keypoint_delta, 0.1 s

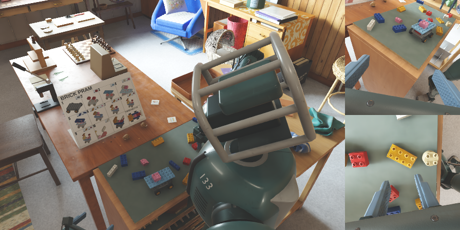R 142 955 890, -1 100 0, 66 0 -75, 43. L -280 906 493, 36 45 82, 91 0 -41, 110. Base. Camera 1055, -1 64 77, 100 1 0

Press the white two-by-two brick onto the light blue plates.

R551509524498500500501500503 L500500500 B500500500
